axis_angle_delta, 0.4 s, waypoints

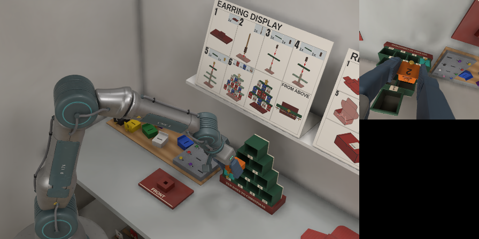R 525 -241 167, 45 1 -89, 0 100 1, 43. Base. Camera -416 -935 1277, 57 54 -62, 69 -72 0

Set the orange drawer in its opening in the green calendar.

position: 2.4 0.0 -0.2; rotation: 0.07 0.98 0.18 1.1; gripper: 4.0
base: 0.0 0.0 0.0
